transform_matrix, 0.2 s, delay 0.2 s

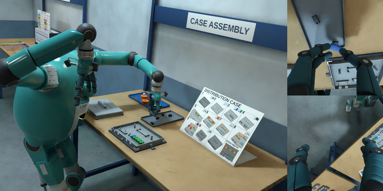R 298 -400 381, 1 0 -100, 0 100 0, 126, tips 0 -75 146, 12 74 147, -12 74 147. L 497 231 80, 0 0 -100, 61 -79 0, 19, tips 0 19 145, 12 -19 147, -12 -14 146. Base. Camera 678 -1378 780, -15 93 -34, 98 19 9
right matrix: -1.000 -0.001 0.007 0.298 -0.001 1.000 0.002 -0.400 -0.007 0.002 -1.000 0.381; gripper: 0.126; thumb: 0.000 -0.075 0.146; index: 0.012 0.074 0.147; middle: -0.012 0.074 0.147
left matrix: 0.790 0.613 0.004 0.497 0.613 -0.790 -0.001 0.231 0.003 0.003 -1.000 0.080; gripper: 0.019; thumb: 0.000 0.019 0.145; index: 0.012 -0.019 0.147; middle: -0.012 -0.014 0.146
base: 0.000 0.000 0.000

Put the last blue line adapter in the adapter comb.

left matrix: 0.990 0.140 0.003 0.454 0.140 -0.990 -0.003 0.132 0.003 0.003 -1.000 0.078; gripper: 0.004; thumb: 0.000 0.014 0.144; index: 0.012 -0.013 0.145
